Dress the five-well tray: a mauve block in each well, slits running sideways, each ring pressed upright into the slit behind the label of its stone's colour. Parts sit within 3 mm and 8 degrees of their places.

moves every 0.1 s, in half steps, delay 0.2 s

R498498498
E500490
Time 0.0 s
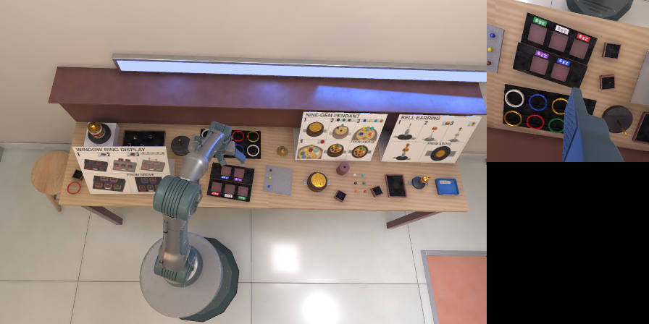C569 R489834379500600499401500512090e462717303

E500464
E500432
E501406
E501398
E501411
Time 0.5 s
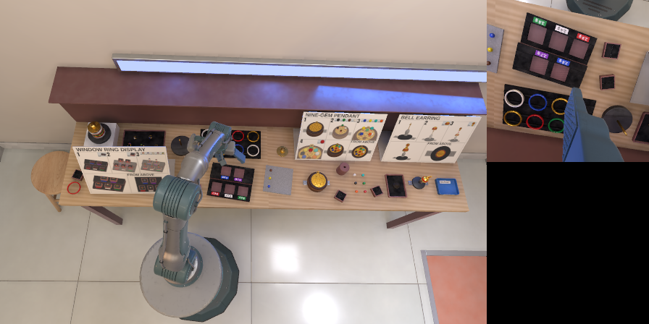C569 R489834379500600499401500511090e462717303

E500442
hold
hold
hold
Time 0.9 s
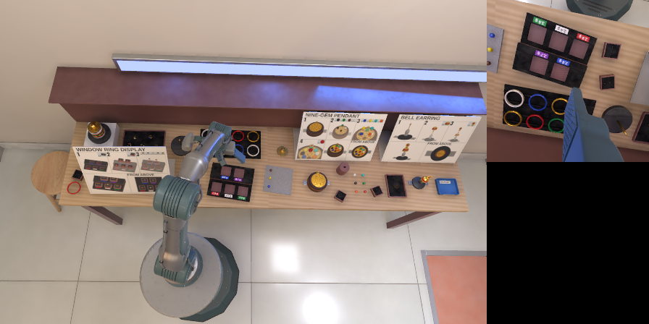C569 R489834379500600499401500511090e462717303

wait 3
E500502
E501518
E503547
E505582
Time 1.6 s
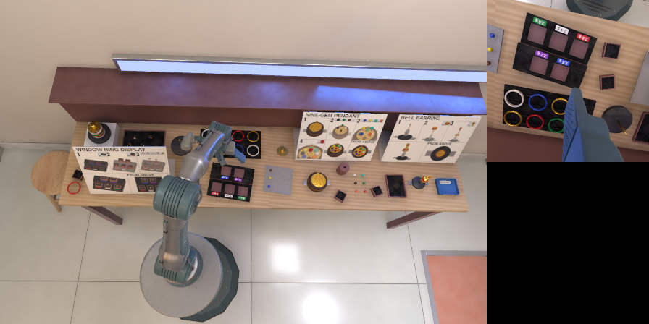C569 R489834379500600499401500512090e462717303

E507611
E508626
E508623
E507603
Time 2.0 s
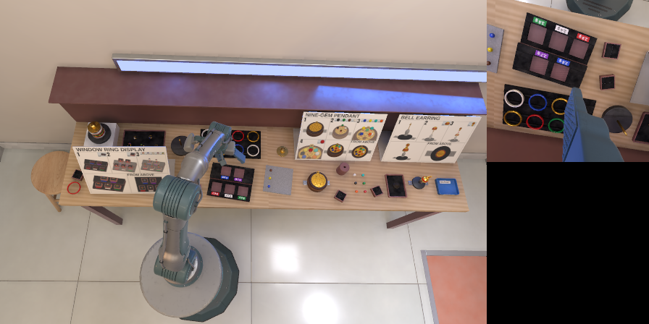C569 R489834379500600499401500511090e462717303

E505569
hold
hold
hold
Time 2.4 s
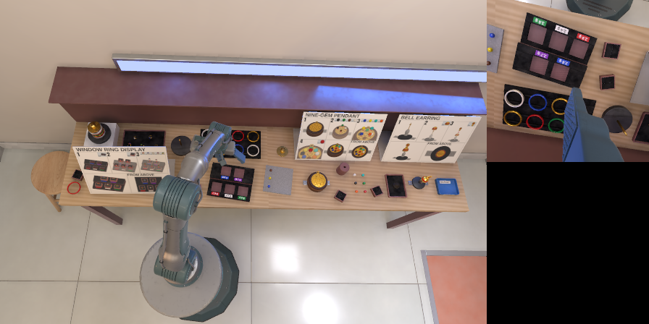C569 R489834379500600499401500511090e462717303

hold
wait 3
E487506
E461520
E428536
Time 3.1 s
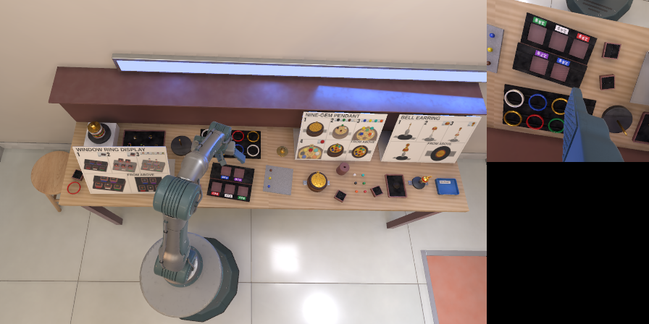C569 R489834379500600499401500512090e462717303

E401550
E391554
E402549
E432534
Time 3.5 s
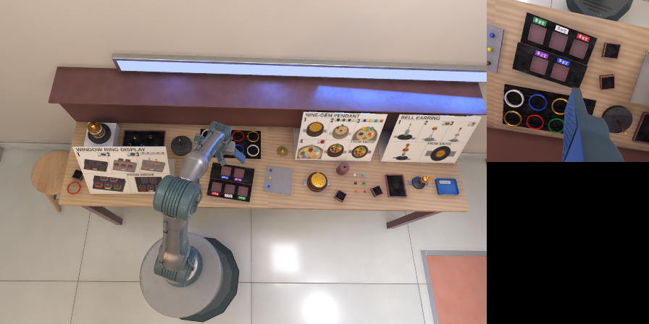C569 R489834379500600499401500512090e462717303

hold
hold
hold
hold
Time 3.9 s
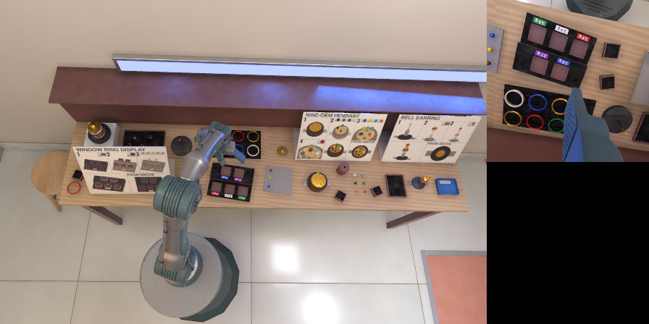C569 R489834379500600499401500512090e462717303

hold
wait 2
E512494
E538481
E572464
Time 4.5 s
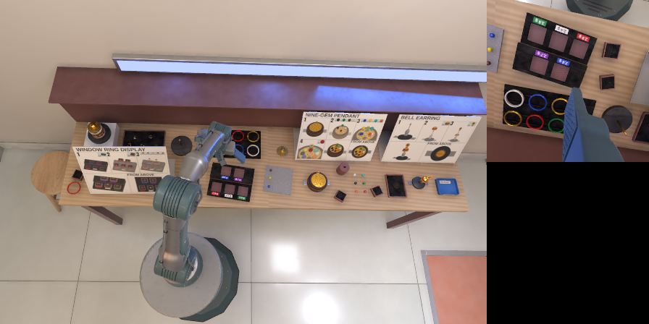C569 R489834379500600499401500511090e462717303

E599451
E609446
E598451
E568466
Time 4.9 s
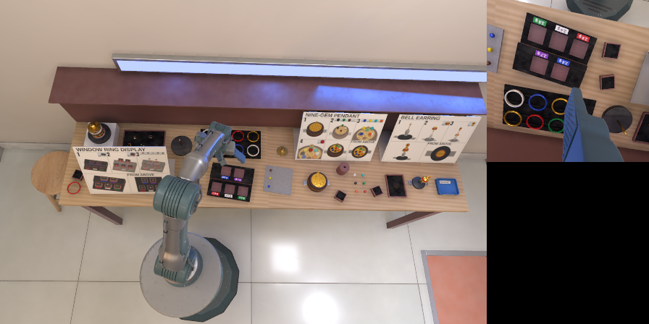C569 R489834379500600499401500511090e462717303

hold
hold
hold
hold
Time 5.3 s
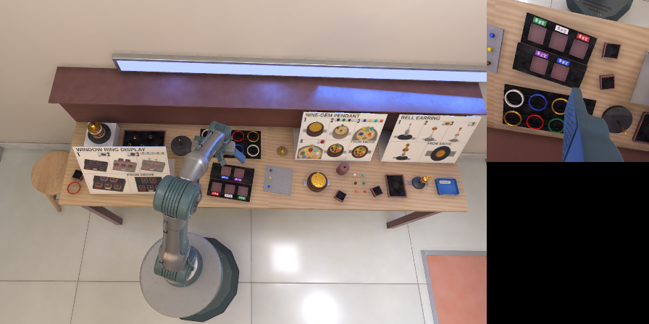C569 R489834379500600499401500511090e462717303

hold
hold
R487518495499512506468
R475540491496526515500
R466560489493538521500
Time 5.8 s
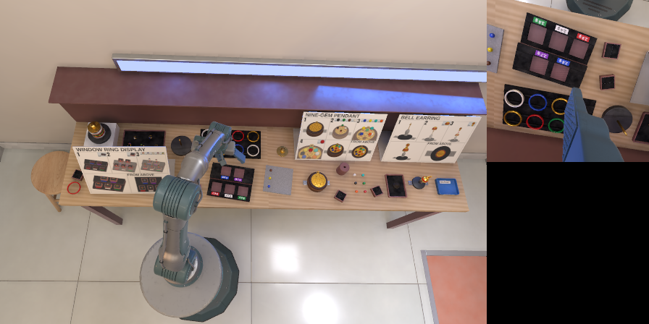C569 R488834379500600499401500512090e462717303

R459570488493544524500
R455574488491548526500
R454574488488550524500
R454574489486550522500
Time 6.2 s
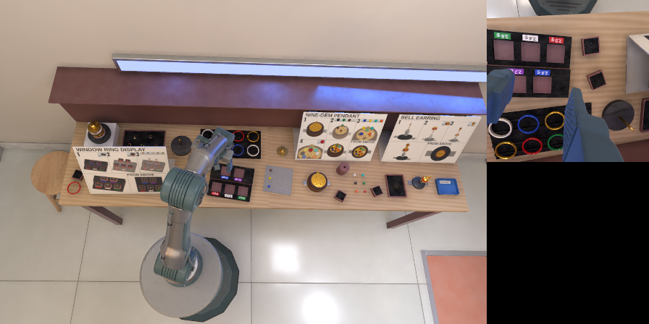C569 R481848377483599496410486541058e465721310

R455574488485548521500
R456574488483548520500
R457574488482550519500
R457574487481550518500
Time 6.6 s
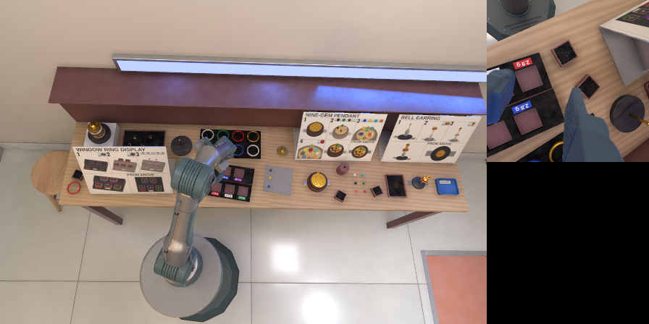C569 R471865375466594494434480572058e471728321

R457572487481548515500
R457574490478548512500
R458572490477548511500
R463564491479540510500
